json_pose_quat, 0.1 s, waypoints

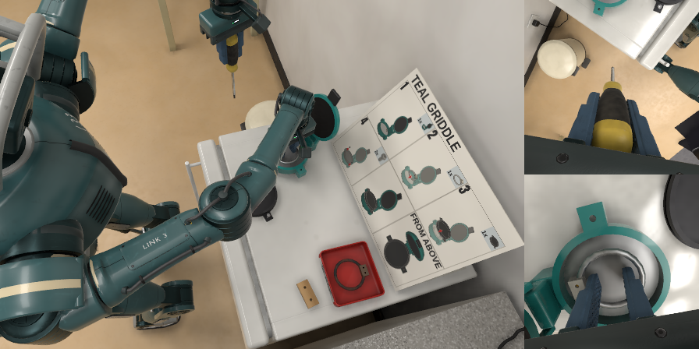R 539 95 888, 0 0 -100, -96 -29 0, 26. L 425 243 1112, 0 -1 -100, -91 -40 0, 29. Base. Camera 328 -354 1743, 14 41 -90, 97 -23 4
{"right": {"position": [0.539, 0.095, 0.888], "rotation": [0.001, 0.803, -0.596, -0.001], "gripper": 0.026}, "left": {"position": [0.425, 0.243, 1.112], "rotation": [0.004, 0.838, -0.546, 0.003], "gripper": 0.029}, "base": [0.000, 0.000, 0.000]}

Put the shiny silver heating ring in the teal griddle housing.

{"right": {"position": [0.540, 0.095, 0.903], "rotation": [0.002, 0.807, -0.591, 0.000], "gripper": 0.024}, "left": {"rotation": [0.002, 0.836, -0.549, 0.001], "gripper": 0.000}}
